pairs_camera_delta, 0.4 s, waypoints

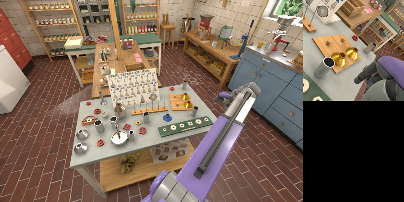R 465 29 909, 0 75 67, -42 -61 68, 45, tips 15 4 121, 15 91 121, 6 37 87, -9 32 78, -18 32 71. Base. Camera 833, 0 -74 -67

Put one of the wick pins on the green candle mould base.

position x=-105 y=-6 z=+8 rotation rx=+0.1 ry=+9.9 rz=+8.9 grip=-23 thumb thumb_x=+1 thumb_y=+16 thumb_z=-16 index index_x=+2 index_y=-17 index_z=-16 middle middle_x=+0 middle_y=+0 middle_z=+0 ring ring_x=+0 ring_y=+0 ring_z=-1 little little_x=+0 little_y=+0 little_z=+1 | base forward=+0 left=+0 turn_left=+0.0
